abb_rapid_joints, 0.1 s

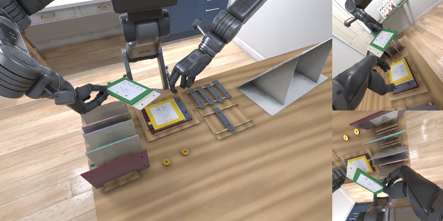R joints 80 45 -77 65 -68 103 -108, 466 -237 186, -62 70 -35, 22 -26 -94, 0, tips 16 40 124, 25 54 126, 6 54 125, -10 43 56, -22 42 51. L joints 95 35 -111 99 106 -27 -23, 462 17 127, 5 -13 -99, -25 96 -14, 44, tips 15 -17 124, 23 -76 125, 7 -77 126, -10 -40 64, -21 -38 58. Torso joints 322. Base. Camera 870 -165 556, -59 18 -79, 30 96 0
T_ROB_R: MoveAbsJ [79.9,44.6,-77.1,65.4,-68.5,102.6,-107.6], vmax, fine, tool0;
T_ROB_R: g_MoveTo 0.0;
T_ROB_R: Set_thumb [15.7,40.0,124.2];
T_ROB_R: Set_index [25.1,53.8,125.7];
T_ROB_R: Set_middle [5.5,54.0,124.7];
T_ROB_R: Set_ring [-10.2,42.8,56.2];
T_ROB_R: Set_little [-21.9,41.8,50.8];
T_ROB_L: MoveAbsJ [94.9,35.0,-110.9,99.4,106.5,-27.4,-23.4], vmax, fine, tool0;
T_ROB_L: g_MoveTo 44.4;
T_ROB_L: Set_thumb [15.1,-17.0,124.4];
T_ROB_L: Set_index [23.5,-76.3,125.4];
T_ROB_L: Set_middle [6.9,-76.5,125.8];
T_ROB_L: Set_ring [-9.7,-40.0,64.2];
T_ROB_L: Set_little [-21.2,-38.2,58.4];
Set_torso [322.4];
Set_base [0.0,0.0,0.0];

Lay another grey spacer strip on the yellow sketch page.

T_ROB_R: MoveAbsJ [79.8,43.4,-76.6,68.6,-67.9,100.5,-103.3], vmax, fine, tool0;
T_ROB_R: Set_thumb [18.8,63.7,114.2];
T_ROB_R: Set_index [21.4,41.7,120.7];
T_ROB_R: Set_middle [5.2,45.8,120.6];
T_ROB_R: Set_ring [-10.6,42.3,56.0];
T_ROB_R: Set_little [-21.2,41.0,51.5];
T_ROB_L: MoveAbsJ [105.0,35.4,-117.6,106.5,95.1,-19.1,1.1], vmax, fine, tool0;
T_ROB_L: g_MoveTo 44.7;
T_ROB_L: Set_thumb [15.1,-16.7,124.4];
T_ROB_L: Set_index [23.5,-76.4,125.4];
T_ROB_L: Set_middle [6.9,-76.6,125.8];
T_ROB_L: Set_ring [-9.7,-40.0,65.5];
T_ROB_L: Set_little [-21.1,-38.8,59.0];
Set_torso [318.3];
Set_base [0.2,0.1,0.0];
